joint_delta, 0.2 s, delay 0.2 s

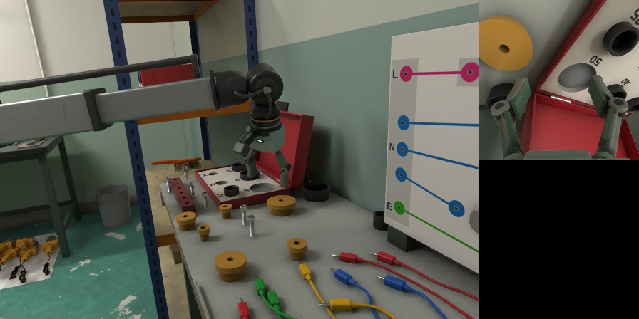R joints 16 94 202 207 15 -93 -51, 902 -191 61, 9 24 -97, -58 80 15, 74. Torso joints 524. Camera 611 -871 310, 30 92 -26, 94 -33 -8

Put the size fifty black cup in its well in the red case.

R529491527527586503270500
